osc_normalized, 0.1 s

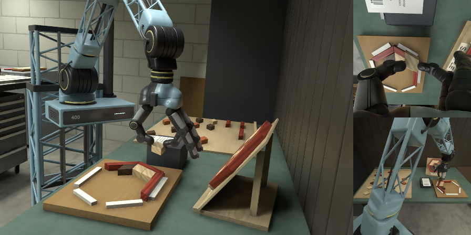R 737 -34 105, -1 1 -100, 81 59 0, 26, tips 0 -26 158, 30 108 169, 0 23 160, -30 108 170. Base. Camera 1388 -509 361, -76 62 -21, 62 78 6

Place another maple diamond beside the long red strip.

[0.070, -0.123, -0.035, 0.002, 0.002, 0.018, 0.85, 0.000, 0.000, 0.000, 0.000, 0.000, 0.000, 0.000, 0.000, 0.000, 0.000, 0.000, 0.000, 0.000, 0.000, 0.000]
